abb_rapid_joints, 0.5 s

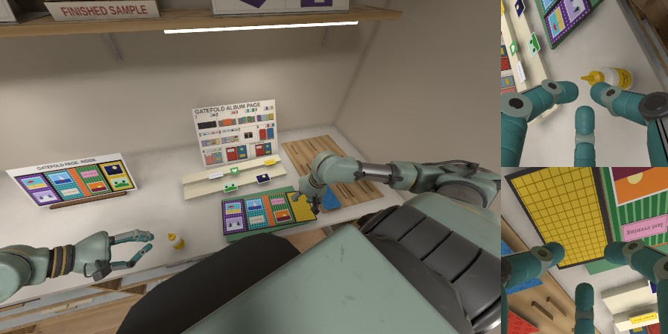R joints -10 74 -14 137 80 -96 54, 303 -392 102, 20 -6 -98, 89 43 16, 39, tips 0 -28 147, 24 14 147, -24 14 146. L joints 61 68 -84 126 109 -43 31, 374 153 178, 10 -74 -67, -90 21 -37, 14, tips 0 15 147, 13 -7 147, -14 -7 147. Torso joints 493. Base. Head -29 49. Camera 92 -38 686, 58 -31 -75, -48 -88 0
T_ROB_R: MoveAbsJ [-10.2,74.5,-13.5,136.7,80.1,-96.2,53.7], vmax, fine, tool0;
T_ROB_R: g_MoveTo 39.4;
T_ROB_R: Set_thumb [0.0,-27.9,147.0];
T_ROB_R: Set_index [24.1,13.7,146.8];
T_ROB_R: Set_middle [-23.8,13.8,146.4];
T_ROB_L: MoveAbsJ [60.9,68.3,-84.5,125.8,108.7,-42.9,31.2], vmax, fine, tool0;
T_ROB_L: g_MoveTo 14.0;
T_ROB_L: Set_thumb [0.0,14.6,146.8];
T_ROB_L: Set_index [13.2,-7.2,146.8];
T_ROB_L: Set_middle [-13.5,-7.4,146.5];
Set_torso [493.0];
Set_base [0.0,0.0,0.0];
Set_head [-28.5,48.7];

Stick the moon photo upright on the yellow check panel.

T_ROB_R: MoveAbsJ [-40.6,69.4,16.8,132.2,68.8,-83.0,69.5], vmax, fine, tool0;
T_ROB_R: g_MoveTo 39.1;
T_ROB_R: Set_thumb [0.0,-27.5,146.9];
T_ROB_R: Set_index [24.3,13.7,146.8];
T_ROB_R: Set_middle [-24.0,13.7,146.4];
T_ROB_L: MoveAbsJ [61.0,68.3,-84.5,125.9,108.6,-42.9,31.4], vmax, fine, tool0;
T_ROB_L: Set_index [13.5,-7.4,146.4];
T_ROB_L: Set_middle [-14.0,-6.8,146.3];
